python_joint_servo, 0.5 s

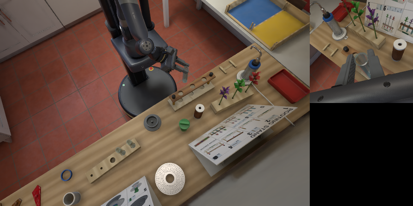R joints 11 9 123 -101 -45 -117, 440 84 1077, 57 60 -57, 73 -69 0, 25. Torso joints 531. Base. Camera 820 -246 1815, -39 14 -91, 53 84 -10
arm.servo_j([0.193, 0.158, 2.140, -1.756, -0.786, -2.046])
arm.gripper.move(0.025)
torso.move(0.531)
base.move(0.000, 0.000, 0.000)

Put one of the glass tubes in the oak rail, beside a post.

arm.servo_j([-0.123, 0.260, 2.134, -1.581, -0.707, -2.181])
arm.gripper.move(0.020)
